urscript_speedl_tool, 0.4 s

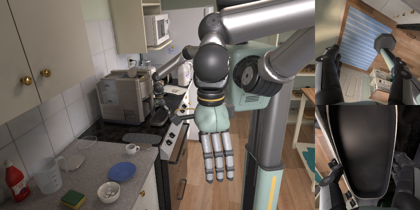R -38 755 1493, 1 100 -1, -95 2 33, 109, tips 0 -65 145, 23 62 147, 0 62 147, -23 62 147. L 104 345 444, 0 100 0, -7 0 100, 126, tips 0 76 145, 23 -74 147, 0 -74 147, -23 -74 147. Base. Camera 790, -3 41 91, 100 9 0

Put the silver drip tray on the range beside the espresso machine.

speedl(in_tool([-0.001, 0.003, 0.007, 0.00, 0.00, 0.00]), a=5) # right
rq_move(64) # right
set_thumb([0.000, 0.000, 0.000]) # right
set_index([0.000, 0.000, 0.000]) # right
set_middle([0.000, 0.000, 0.000]) # right
set_ring([0.000, 0.000, 0.000]) # right
speedl(in_tool([-0.001, 0.000, 0.000, 0.00, 0.00, 0.00]), a=5) # left
rq_move(0) # left
set_thumb([0.000, 0.000, 0.000]) # left
set_index([0.000, 0.000, 0.000]) # left
set_middle([0.000, 0.000, 0.000]) # left
set_ring([0.000, 0.000, 0.000]) # left
set_base([0.000, 0.000, 0.000])
